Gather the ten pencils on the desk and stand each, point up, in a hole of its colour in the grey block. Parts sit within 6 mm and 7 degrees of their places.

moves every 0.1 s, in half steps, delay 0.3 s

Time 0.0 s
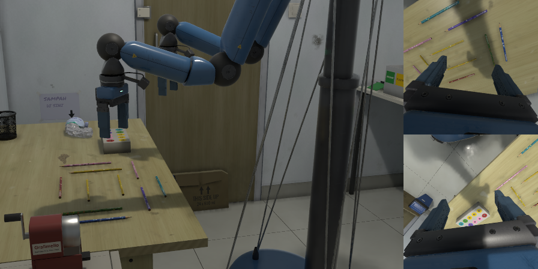C516 R472582666500600500469500405094e546546687 L442590567500600500469500405094e518548586

hold
B502499500
B507496500
B513492500
B519487500
B525484500
B529482500
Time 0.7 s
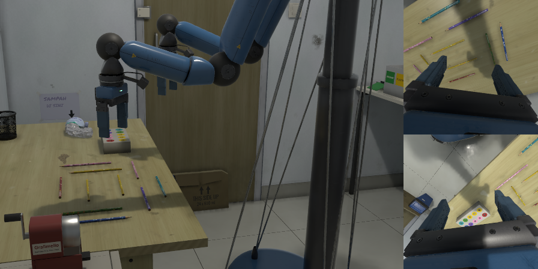C516 R471581668500600500469500405094e544546689 L441590569500600500469500405094e516548589

B531480500
B532479500
B532480500
B530481500
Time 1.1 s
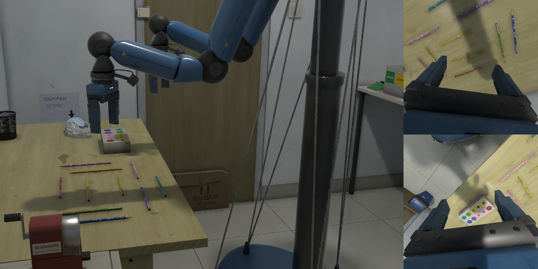C516 R461582680500600500469500405094e535546700 L431590581500600500469500405094e507548600

B527483500
B523485500
B519488500
B513492500
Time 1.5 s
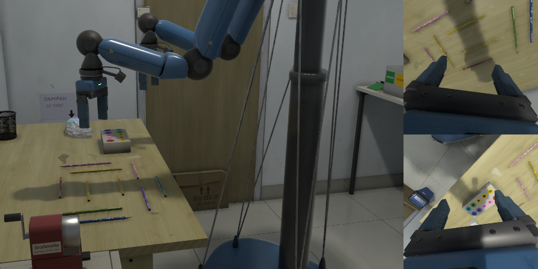C516 R450582693500600500469500405094e524546713 L420590593500600500469500405094e496548612

B506496500
hold
hold
hold
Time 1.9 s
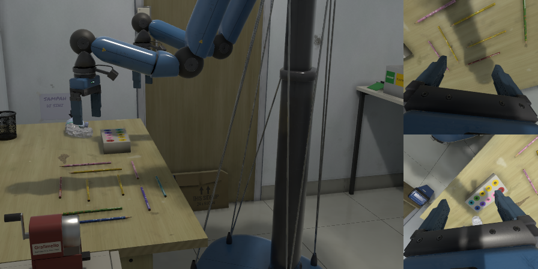C516 R445582699500600500469500405094e520546718 L415590599500600500469500405094e492548618

hold
hold
R499502504 L500500503498502499460
R507510514500502500500 L514504499495506496460
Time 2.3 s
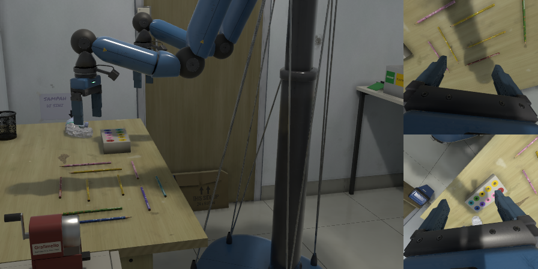C516 R447581697500600500469500405094e520546718 L417590598500600500469500405094e492548618

R516518524500506500500 L531508495492512493460
R532532543500510500500 L552512492488522490500
R544544559502512501500 L569518491482532484500
R559554572502516501500 L586524489476542479460
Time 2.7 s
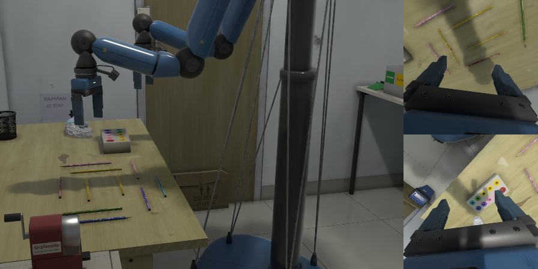C516 R447584701500600500467500406094e522547720 L419591598503600497465498406094e494549619

R570558578500520500500 L597526486474546475463
R581556578500520500500 L601526484472548474500
R586552571500520500500 L601526484471550472500
R581544559500518500500 L601526484471550472500
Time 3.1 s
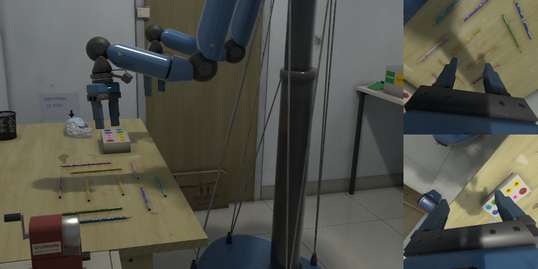C516 R460595716500600500456500410094e538552726 L437596595514597478438491422047e507552623

R572534546500516500500 L597524483472548474500
R555522531502512501500 L582520484477542478500
R537514518503508500500 L567516486482534482500
R519506508501504498500 L548512491486524485500
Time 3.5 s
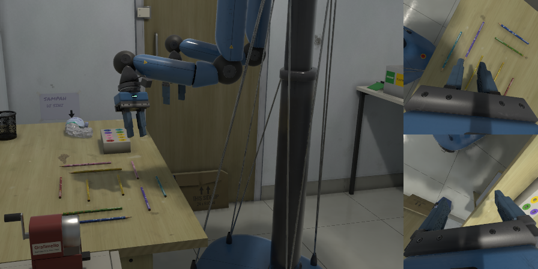C516 R477605729500600499444499417094e557553728 L460602592519585451412493453030e528553626

L530508496492516491500
R497500500 L514504499495508496500
hold
hold
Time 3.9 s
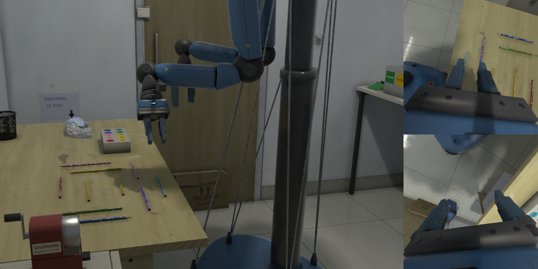C516 R483607732500600500441500420094e563553728 L471605590517577439404500473030e540552626

hold
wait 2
L501500498
R501500498
hold
